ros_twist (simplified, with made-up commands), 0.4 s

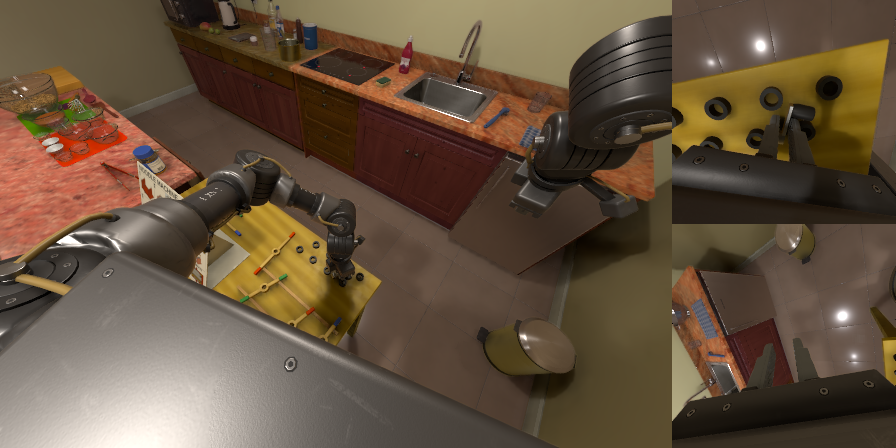R 547 -222 420, 41 -29 -86, -81 32 -49, 26. L 427 137 19, 0 -1 -100, -66 -75 1, 14. Base. Head 22 54. Camera 118 27 763, 55 22 -81, 37 -93 0

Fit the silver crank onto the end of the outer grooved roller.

right_twist: {linear: {x: 0.000, y: 0.000, z: 0.000}, angular: {x: 0.00, y: 0.00, z: 0.00}}
right_gripper: {position: 0.026}
left_twist: {linear: {x: 0.000, y: 0.000, z: 0.002}, angular: {x: 0.00, y: 0.00, z: 0.00}}
left_gripper: {position: 0.000}
cmd_vel: {linear: {x: 0.000, y: 0.000}, angular: {z: 0.000}}
head: {pan: 0.00, tilt: 0.00}
